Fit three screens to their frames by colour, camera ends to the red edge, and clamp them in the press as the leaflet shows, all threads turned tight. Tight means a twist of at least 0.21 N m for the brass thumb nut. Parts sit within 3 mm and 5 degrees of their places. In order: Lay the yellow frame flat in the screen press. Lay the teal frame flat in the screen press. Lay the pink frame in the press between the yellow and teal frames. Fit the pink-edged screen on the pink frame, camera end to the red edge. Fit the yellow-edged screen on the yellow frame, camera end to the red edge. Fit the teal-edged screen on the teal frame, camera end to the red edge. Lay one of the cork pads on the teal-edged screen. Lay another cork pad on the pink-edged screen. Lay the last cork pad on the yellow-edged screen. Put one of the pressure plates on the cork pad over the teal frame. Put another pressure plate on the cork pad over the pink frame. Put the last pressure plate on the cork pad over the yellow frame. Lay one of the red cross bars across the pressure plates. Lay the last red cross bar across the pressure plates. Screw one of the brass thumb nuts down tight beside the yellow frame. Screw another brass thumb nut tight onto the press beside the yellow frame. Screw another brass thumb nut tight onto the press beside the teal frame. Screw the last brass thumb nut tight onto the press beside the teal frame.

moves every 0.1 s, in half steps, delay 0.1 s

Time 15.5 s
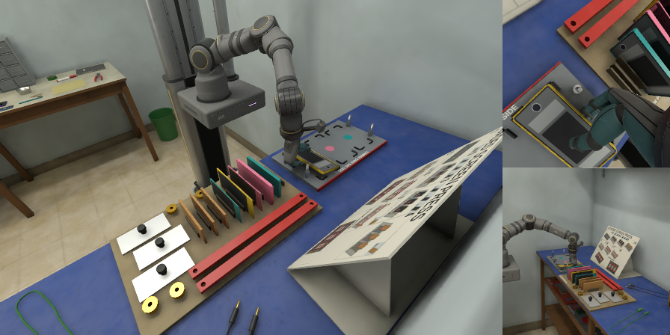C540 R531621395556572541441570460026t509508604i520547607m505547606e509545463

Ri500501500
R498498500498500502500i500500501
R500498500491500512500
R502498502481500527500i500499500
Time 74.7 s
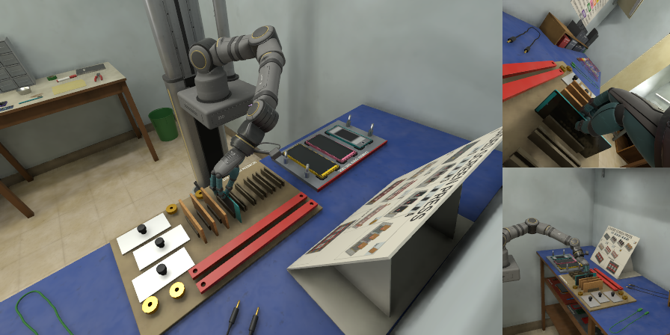C540 R473612357480597484423474442000t513533605i521545606m506545606e507551457

Rt501508497i499498499m499496498
Rt501512494i498496497m499494496
Rt502513494i499495497
Rt501513495i499494498m499493496
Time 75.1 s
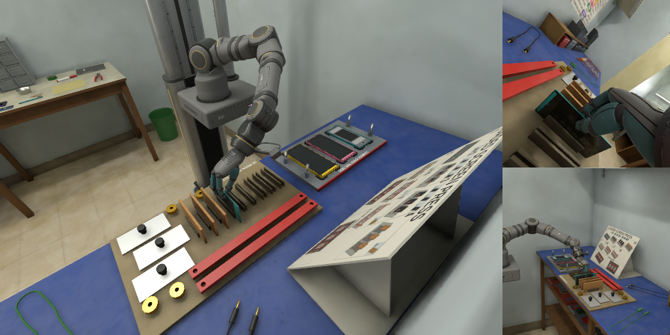C540 R473612357480597484423474442000t513534604i520545605m506545605e507551457

hold
Rt501512496
hold
hold
R500474500
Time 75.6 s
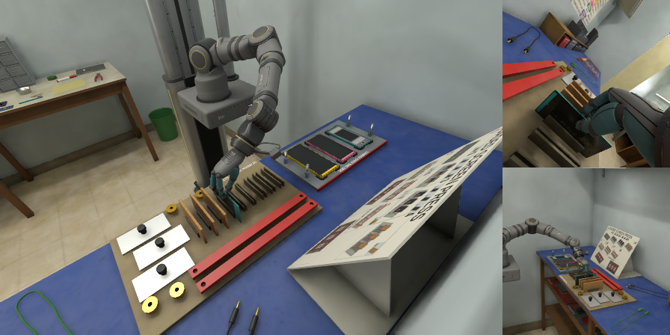C540 R473612357480597484423474442000t512534604i520545605m505545605e507551457

R500450500
R500426500
R502420502
R517420511506500496500
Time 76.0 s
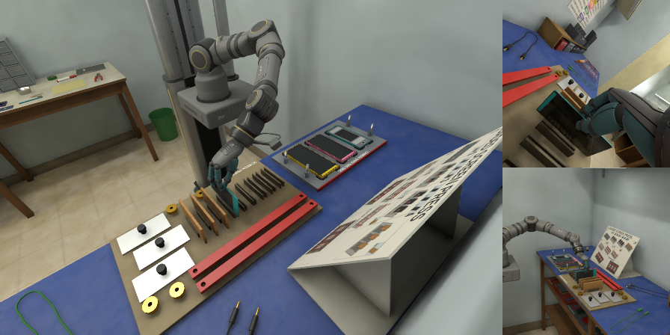C540 R473602358480597484423474442000t512534604i520545605m505544605e506545459

R535428524509502488500
R562454543517502477500
R583480556523502471500
R597500566527500467500
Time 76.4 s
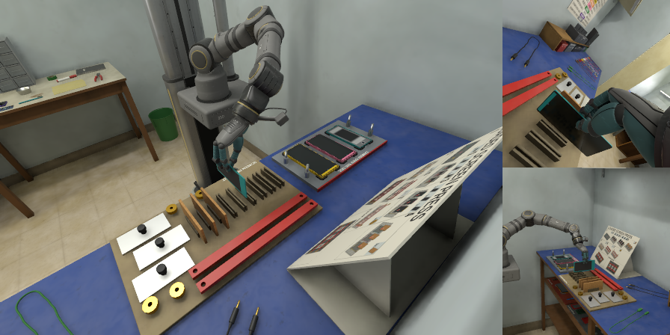C540 R482593364490599492420488441000t512534604i520545605m505544605e505536463

R601506570528500465500
R603508571528500463500
R603508571528500463500e485462517
R603508569528500463500e483466513
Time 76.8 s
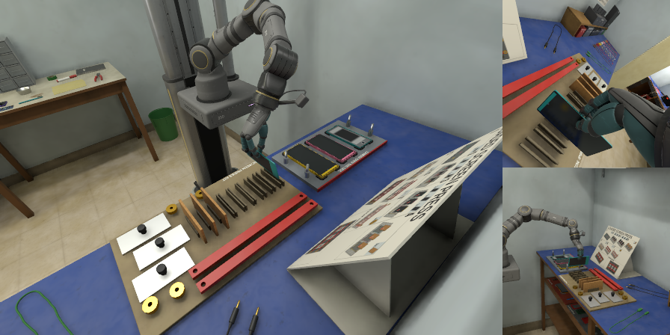C540 R501594377512599508421514441000t512534604i520545605m505544605e503530467

R603506569528500463500e484470511
R603508569528500463500e488478509
R603508569526500463500
R601510570526500465500e500496510
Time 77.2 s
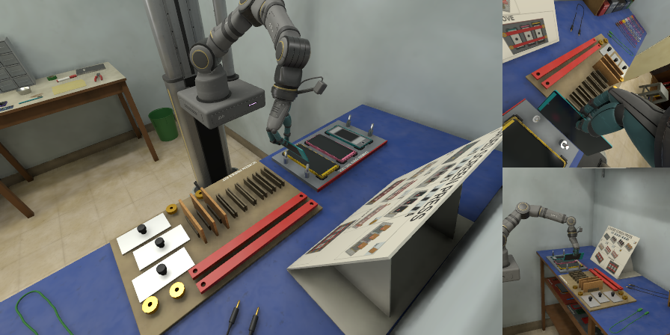C540 R520595390533591524427540445000t512534604i520545605m505544605e501525469

R601508572528500465500e505502512
R601510572528500465500e513512511
R603510571528500463500e512510509
R603512569528502463500e517516511
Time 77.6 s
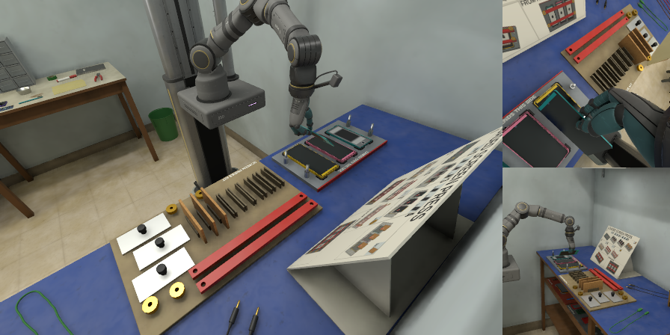C540 R538596403550578538438563454000t512534604i520545605m505544605e503526472

R603512569528502463500e514516509
R601514570526502465500e519522511
R599518568524500465500e519524511
R591532562521500471500e525536513
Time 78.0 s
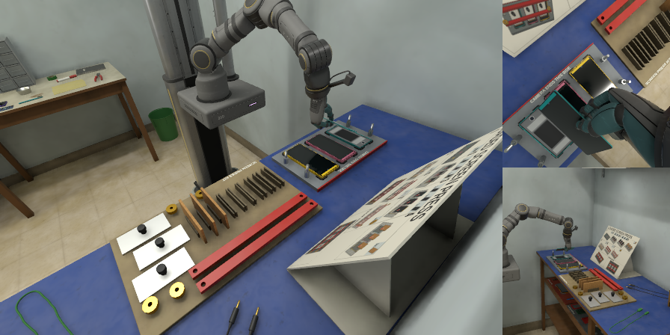C540 R557598416565558548453581466000t512534604i520545605m505544605e506529474

R580548554517500477500e525540511
R562560541511500485500
R543562530
R525550519
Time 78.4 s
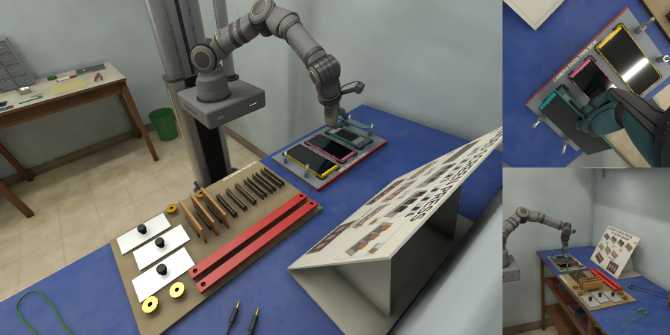C540 R569607424571547553462588472000t512534604i520545605m505544605e510536475

R515536511
R508520506
R504512502
hold
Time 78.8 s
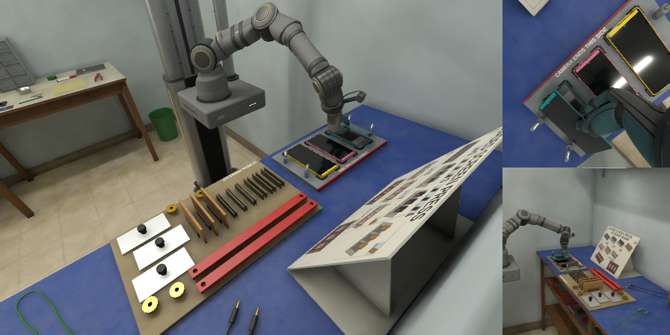C540 R572612426571547553462588472000t512534604i520545605m505544605e511539475

hold
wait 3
R498508498494502502500
R498516498490504504500
R496522500488504507500
